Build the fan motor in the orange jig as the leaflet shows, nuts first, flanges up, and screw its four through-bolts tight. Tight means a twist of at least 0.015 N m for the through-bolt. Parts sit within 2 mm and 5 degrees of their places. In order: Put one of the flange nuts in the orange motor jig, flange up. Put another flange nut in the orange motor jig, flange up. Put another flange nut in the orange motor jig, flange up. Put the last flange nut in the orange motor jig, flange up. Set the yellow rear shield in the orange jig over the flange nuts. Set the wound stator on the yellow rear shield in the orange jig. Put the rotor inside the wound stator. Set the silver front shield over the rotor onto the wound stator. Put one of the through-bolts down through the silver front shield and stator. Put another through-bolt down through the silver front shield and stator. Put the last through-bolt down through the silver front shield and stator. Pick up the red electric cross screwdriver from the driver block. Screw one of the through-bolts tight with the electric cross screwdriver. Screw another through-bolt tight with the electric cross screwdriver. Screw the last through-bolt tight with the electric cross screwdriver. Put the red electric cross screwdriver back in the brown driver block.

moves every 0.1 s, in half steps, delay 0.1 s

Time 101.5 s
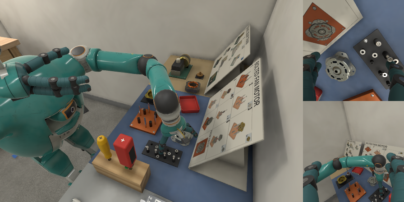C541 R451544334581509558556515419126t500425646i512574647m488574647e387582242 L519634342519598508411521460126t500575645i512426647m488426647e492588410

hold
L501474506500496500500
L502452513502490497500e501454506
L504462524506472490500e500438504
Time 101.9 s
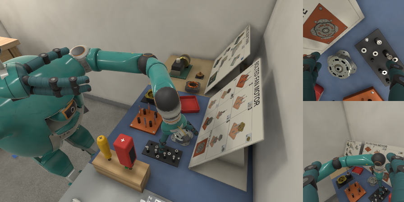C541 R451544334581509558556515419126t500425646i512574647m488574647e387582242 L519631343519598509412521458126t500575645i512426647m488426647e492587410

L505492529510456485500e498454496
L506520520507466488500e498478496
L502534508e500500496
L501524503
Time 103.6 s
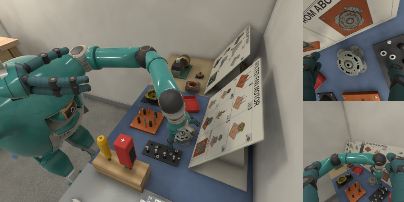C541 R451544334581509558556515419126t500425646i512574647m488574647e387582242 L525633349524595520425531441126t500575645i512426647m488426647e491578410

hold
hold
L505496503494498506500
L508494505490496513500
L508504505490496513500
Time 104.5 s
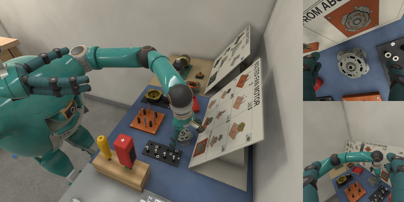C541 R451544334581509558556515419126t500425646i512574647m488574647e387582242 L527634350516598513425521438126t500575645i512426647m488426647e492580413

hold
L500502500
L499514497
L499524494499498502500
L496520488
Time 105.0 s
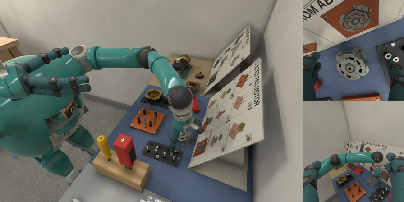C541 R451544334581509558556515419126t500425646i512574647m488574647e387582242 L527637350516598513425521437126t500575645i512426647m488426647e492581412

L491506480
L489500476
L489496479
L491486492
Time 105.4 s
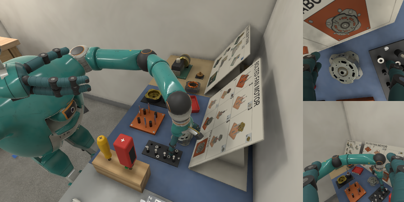C541 R451544334581509558556515419126t500425646i512574647m488574647e387582242 L525638346515598513425520437126t500575645i512426647m488426647e491582408

L489476503
L494482506
hold
hold
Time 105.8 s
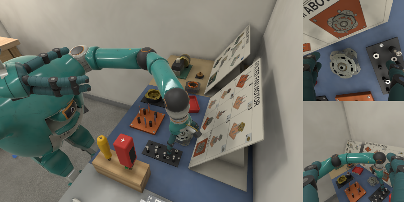C541 R451544334581509558556515419126t500425646i512574647m488574647e387582242 L524634346516598513425520437126t500575645i512426647m488426647e492580409

L499478502
L495460504500498500500
L490476508500490500500
L487510513501480498500
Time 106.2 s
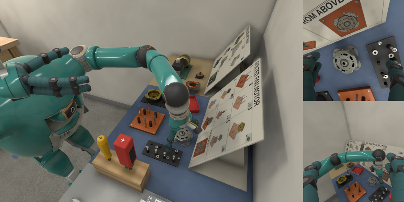C541 R451544334581509558556515419126t500425646i512574647m488574647e387582242 L523629347515598513427520434126t500575645i512426647m488426647e492578410

L491526511501484498500
L497528505
L500518500
hold
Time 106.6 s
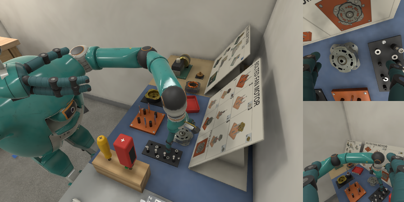C541 R451544334581509558556515419126t500425646i512574647m488574647e387582242 L521634348515598515432521429126t500575645i512426647m488426647e492580411

hold
hold
L500512500501500503500
L499524497
L500520493
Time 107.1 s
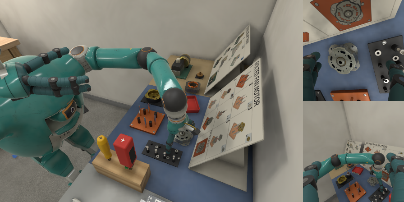C541 R451544334581509558556515419126t500425646i512574647m488574647e387582242 L521637348514598515432521430126t500575645i512426647m488426647e492582411

L502506489
L503500488
L503500488
L503500488
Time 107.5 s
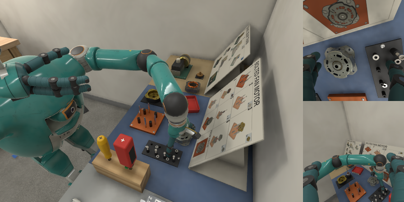C541 R451544334581509558556515419126t500425646i512574647m488574647e387582242 L522638346514598515432520430126t500575646i512426647m488426647e491582408

L500500488
L498500487
L499498490
L499486497
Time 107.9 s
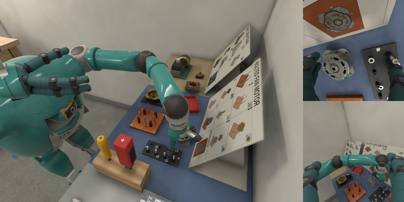C541 R451544334581509558556515419126t500425646i512574647m488574647e387582242 L522638343514598515432521430126t500575646i512426647m488426647e491582405

L501476503
L500480504
hold
L500500500
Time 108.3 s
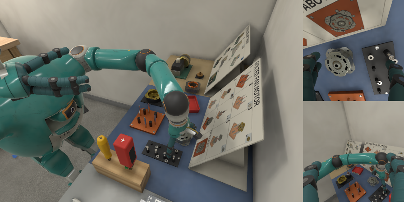C541 R451544334581509558556515419126t500425646i512574647m488574647e387582242 L522634344514598515432520430126t500575646i512426647m488426647e491580406

hold
L500496500
L499470502
L494444506
L468450525498494499500
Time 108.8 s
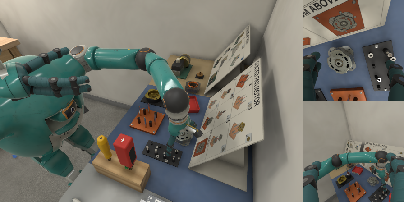C541 R451544334581509558556515419126t500425646i512574647m488574647e387582242 L521628344514598515432520430126t500575646i512426647m488426647e490577406

L444474545500488500500e510468560
L442510551500486500500e510480560
L454534540502488501500
L473548521
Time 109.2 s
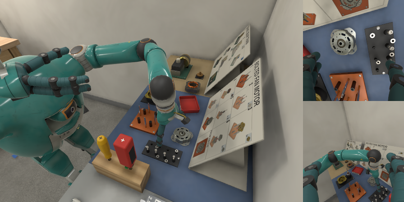C541 R451544334581509558556515419126t500425646i512574647m488574647e387582242 L510628353513598516438521424126t500575646i512426647m488426647e492574418

L491546506
L499526502
hold
L500500500
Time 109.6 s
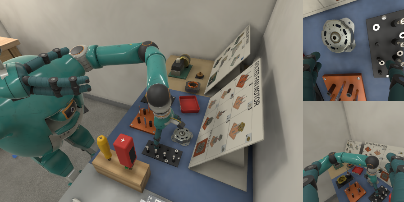C541 R451544334581509558556515419126t500425646i512574647m488574647e387582242 L509634354513598516439521424126t500575646i512426647m488426647e493577419

hold
L500502500
L500514500498498499500
L502524501
L501518506
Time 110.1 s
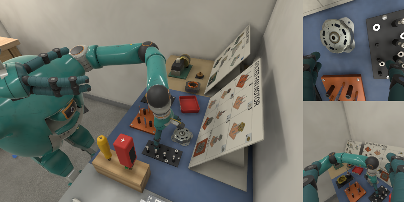C541 R451544334581509558556515419126t500425646i512574647m488574647e387582242 L509637354513598516440520423126t500575646i512426647m488426647e493578419

L500506512
L499500513
L496500514
L497500512
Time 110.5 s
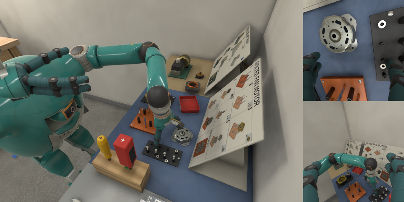C541 R451544334581509558556515419126t500425646i512574647m488574647e387582242 L509638357513598516440520423126t500575646i512426647m488426647e493579422

L499500513
L500500514
L502498513
L500486504
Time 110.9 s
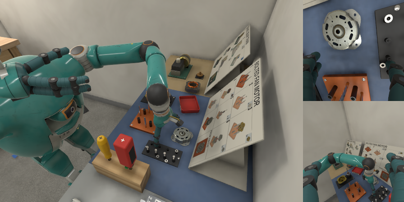C541 R451544334581509558556515419126t500425646i512574647m488574647e387582242 L509638360513598516440520423126t500575646i512426647m488426647e494578425

L499476497
L500480496
hold
hold
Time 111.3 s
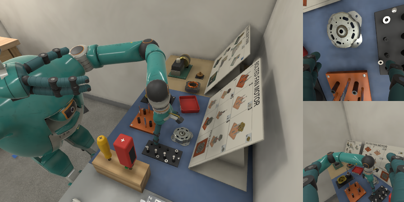C541 R451544334581509558556515419126t500425646i512574647m488574647e387582242 L509634359513598516440520423126t500575646i512426647m488426647e493577424

hold
L500498496500496500500t500492500i500509500m500509500
L501494494500492500500t500488500i500512500m500512500
L504494490499486502500t500489500i500511500m500511500
L506498490499480502500t500491499i500511499m500511499
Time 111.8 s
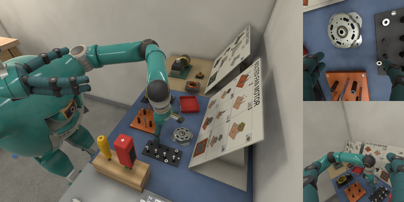C541 R451544334581509558556515419126t500425646i512574647m488574647e387582242 L509634358512598516443520420113t500566646i512436647m488436647e493577423

L507502488497478501500t500493500i500511500m500511500
L507502488496478502500t500494500i500511500m500511500
L506500487496476502500t500494500i500512500m500512500
L505500489497476501500t500493499i500512496m500512496
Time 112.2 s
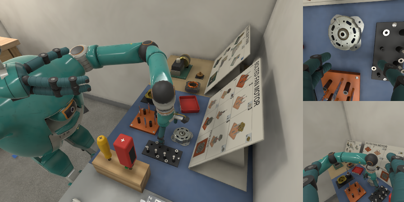C541 R451544334581509558556515419126t500425646i512574647m488574647e387582242 L510634355507599516459517411089t500556646i512450647m488450647e493578420

L506500487497476501500t500493500i500512492m500512492
L506502487497476501500t500492500i500513485m500513485
L506502487497476501500t500491497i500512487m500512487
L506502487496476500500t500491494i500511492m500511492
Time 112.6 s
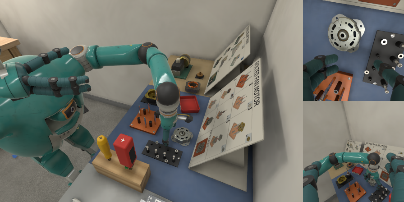C541 R451544334581509558556515419126t500425646i512574647m488574647e387582242 L511634353504599515475515404062t500547645i512468633m488468633e493578417

L507500488496476500500t500491490i500510497m500510497
L505500489497476501500t500487486i500512499m500512499
L505500489497476501500t500489490i500511500m500511500
L506502487496476500500t500491494i500505500m500505500
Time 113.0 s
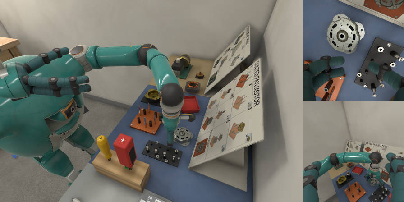C541 R451544334581509558556515419126t500425646i512574647m488574647e387582242 L512634350501599513491513401038t500534633i512479631m488478631e493579415

L507502488496476500500t500494498i500504500m500504500
L507502488496476500500t500495500
L506500487496476500500t500495500
L506500487496478500500t500493500
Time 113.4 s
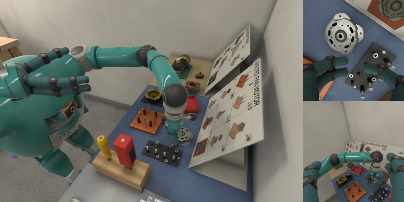C541 R451544334581509558556515419126t500425646i512574647m488574647e387582242 L514634348499600510509510401025t500526630i512484631m488484631e492579413

L506502487496476500500t500493500
L505502489498476499500t500494500
L505500489498476499500t500499500i500501500m500501500
L506500487497476498500t500497498i500504499m500504499
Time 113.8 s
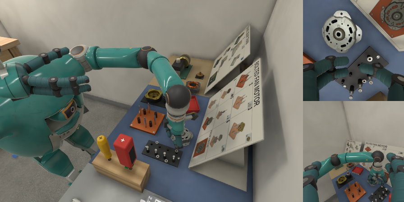C541 R451544334581509558556515419126t500425646i512574647m488574647e387582242 L515634345498600507526507404017t500518630i512484630m488484630e492580412

L506502487497476498500t500499499i500501500m500501500
L506502487497476498500t500495498i500503499m500503499
L506500487496478500500t500499501i500498501m500498501
L506500490497476498500t500500501
